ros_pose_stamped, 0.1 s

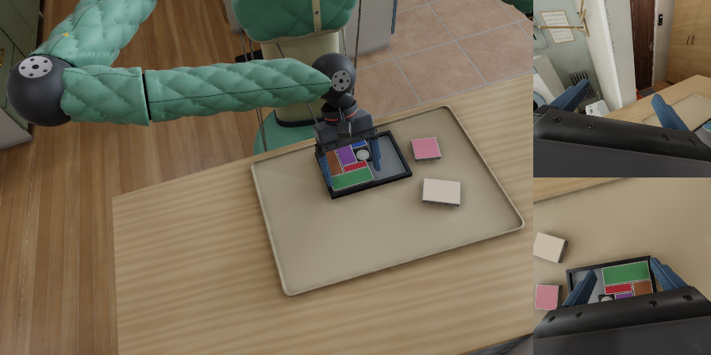R 628 69 49, 49 11 -86, 21 -98 0, 94. L 573 487 368, 97 -25 -7, -26 -90 -36, 110. Camera 1116 -10 831, -54 -11 -84, 6 98 -17
right_pose: {position: {x: 0.6279, y: 0.0694, z: 0.0492}, orientation: {x: -0.960, y: -0.104, z: -0.260, w: 0.026}}
right_gripper: {position: 0.0942}
left_pose: {position: {x: 0.5726, y: 0.4874, z: 0.3676}, orientation: {x: -0.697, y: 0.223, z: -0.680, w: 0.039}}
left_gripper: {position: 0.1100}

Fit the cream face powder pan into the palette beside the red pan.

right_pose: {position: {x: 0.6344, y: 0.0895, z: 0.0623}, orientation: {x: -0.950, y: -0.172, z: -0.257, w: 0.044}}
left_pose: {position: {x: 0.5728, y: 0.4873, z: 0.3678}, orientation: {x: -0.697, y: 0.224, z: -0.680, w: 0.040}}
